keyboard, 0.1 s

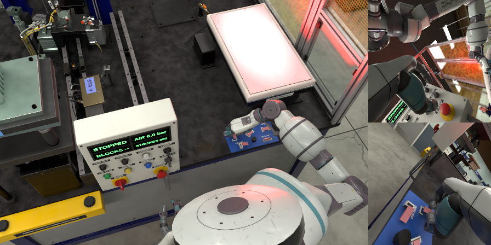R 215 1390 833, -22 96 20, -96 -17 -24, 2, tips 24 41 134, 27 72 135, 9 55 82. L -66 1233 426, -9 -14 99, -65 76 5, 50, tips 21 -23 153, 30 -93 154, 6 -93 154. Base. Camera 1413, -1 84 54, 100 1 0

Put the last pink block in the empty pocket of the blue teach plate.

R> x2 middle 0 0 1
